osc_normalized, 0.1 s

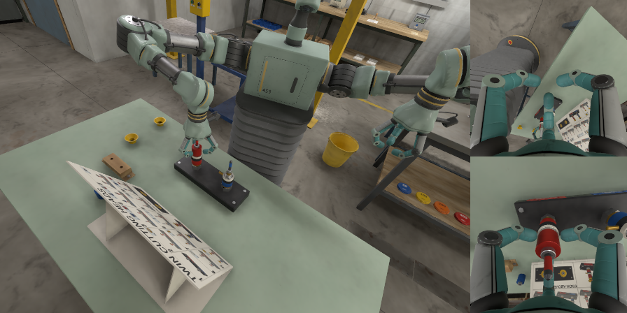R 395 -212 115, 0 0 -100, 82 58 0, 42, tips 0 -29 133, 25 14 132, -25 15 132. L 344 349 315, 0 -1 -100, 76 65 -1, 29, tips 0 22 133, 19 -11 132, -20 -11 132. Base. Camera 924 16 685, -70 -11 -71, -29 95 13

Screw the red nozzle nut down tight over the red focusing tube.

[0.002, -0.002, 0.001, 0.000, 0.000, 0.000, 0.41, 0.000, 0.000, 0.000, 0.000, 0.000, 0.000, 0.000, 0.000, 0.000, 0.000, 0.000, 0.000, 0.000, 0.000, 0.000, 0.60, 0.000, 0.000, 0.000, 0.000, 0.000, 0.000, 0.000, 0.000, 0.000, 0.000, 0.000, 0.000]
